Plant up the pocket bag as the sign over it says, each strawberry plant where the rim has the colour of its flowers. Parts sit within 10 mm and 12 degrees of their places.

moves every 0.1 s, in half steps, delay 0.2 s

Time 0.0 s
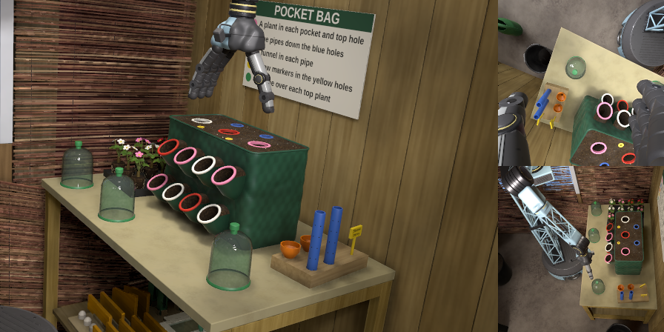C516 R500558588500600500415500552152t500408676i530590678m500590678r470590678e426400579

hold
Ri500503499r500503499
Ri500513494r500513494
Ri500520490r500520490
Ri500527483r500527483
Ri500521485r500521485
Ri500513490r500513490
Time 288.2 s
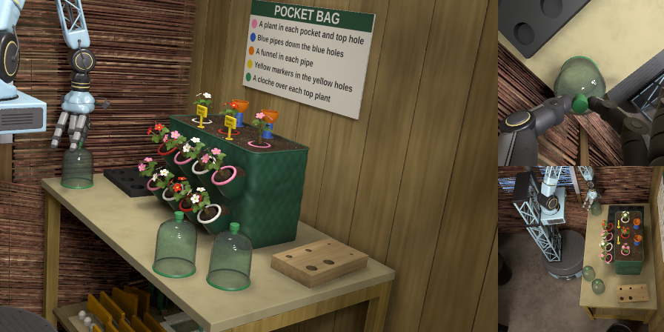C516 R373636743500600499486499401018t500476675i530615665m500518678r470619662e342457720

Ri500494504r500492506
Rr500492505
R500496500i500494504r500495503
R502484501
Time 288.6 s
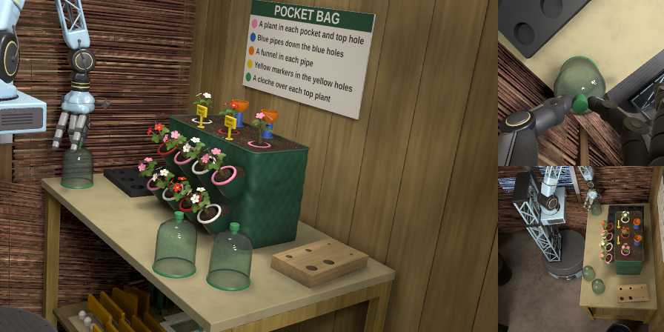C516 R373636743500600499486499401018t500477675i530608670m500518678r470610669e342457720

R507464498m500481492r500496502
R523436495500498500500
R543414492500496500500r500495503
R565400491500494500500i500501499r500495502
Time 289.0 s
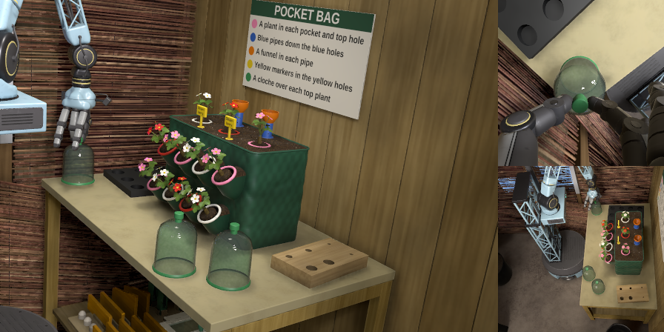C516 R374631742500600500487500401018t500477675i530603673m500518678r470604672e340456717

R577396487500494500500
R583394487500494500500i500499500r500497501
R586394486498494499500i500497501r500496502
R588394486498492499500
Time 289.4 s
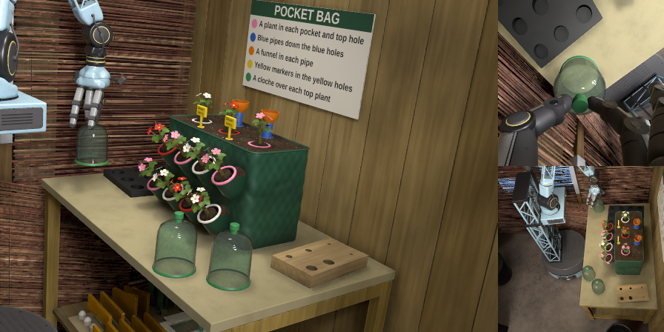C516 R387611740499600500491500400018t500477675i530604673m500518678r470598675e337446702

R588396486499492497500i500496502
R589396487499494497500i500495502r500499500
R588396486498494499500
R589398487498492499500i500496501
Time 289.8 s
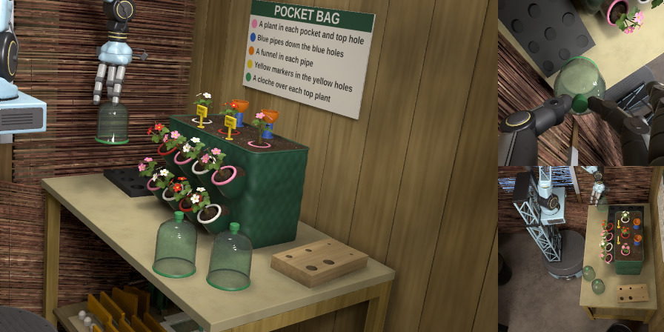C516 R404589737500600500496500400018t500477675i530599674m500518678r470595677e340440686

R589398487500492500500
R589398487500494500500
R589398487500494500500
R590400485498492499500
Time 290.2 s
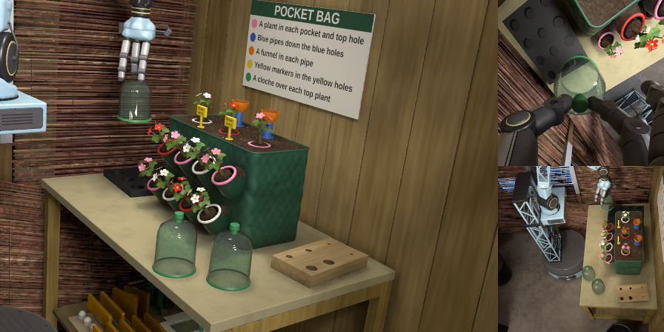C516 R422568734499600500500500400018t500477675i530594676m500518678r470594676e343437677

R592402486498492499500
R596406485500492500500
R603414485500494500500
R614434483501494498500
